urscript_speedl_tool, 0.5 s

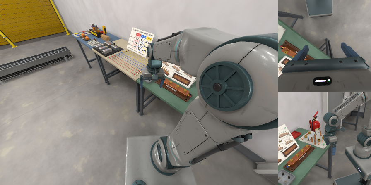R 76 418 408, 0 100 0, -100 0 -4, 110. Base. Head -2 50. Camera 678, 0 76 65, 100 0 0

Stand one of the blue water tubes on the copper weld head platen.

speedl(in_tool([0.000, 0.000, 0.000, 0.00, 0.00, 0.00]), a=5)
rq_move(0)
set_base([0.054, -0.008, -0.637])
set_head([0.00, 0.00])
